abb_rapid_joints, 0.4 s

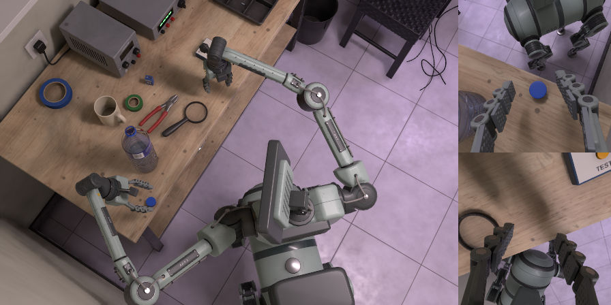R joints 110 -11 -81 46 -79 107 -128, 574 142 73, -1 0 -100, 14 -99 0, 62. L joints 54 127 -46 105 -33 108 -105, 228 456 76, -10 -56 -83, -98 19 -1, 62. Torso joints 242. Camera -181 303 1665, 30 -9 -95, -23 -97 2
T_ROB_R: MoveAbsJ [109.7,-10.8,-81.4,46.3,-78.6,106.9,-128.0], vmax, fine, tool0;
T_ROB_R: g_MoveTo 62.1;
T_ROB_L: MoveAbsJ [53.8,126.6,-45.7,105.0,-32.9,108.2,-105.1], vmax, fine, tool0;
T_ROB_L: g_MoveTo 61.7;
Set_torso [241.6];

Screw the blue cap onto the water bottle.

T_ROB_L: MoveAbsJ [54.8,126.3,-49.3,106.7,-35.1,105.9,-106.2], vmax, fine, tool0;
T_ROB_L: g_MoveTo 47.7;
